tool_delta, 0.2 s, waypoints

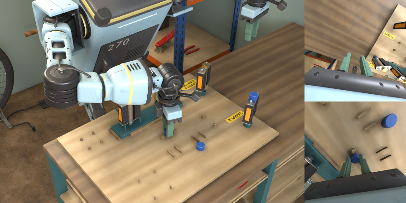R 49 887 930, 0 100 0, 32 0 -95, 25. L 347 703 1220, 0 100 0, -66 0 -75, 29. Base. Camera 1762, 0 64 77, 100 0 0

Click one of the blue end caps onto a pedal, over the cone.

R502495480500500499475 L500500500 B500500500
